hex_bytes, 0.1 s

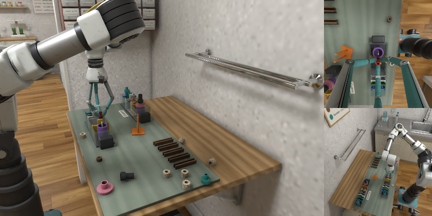R -260 412 950, 0 100 0, -100 0 6, 9, tips 0 -11 199, 9 6 199, -10 6 200. Base. Camera 1332, 0 38 93, 100 0 0

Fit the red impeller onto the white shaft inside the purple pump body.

81A7F180B800800800FFF800800800800800800800800800800800800
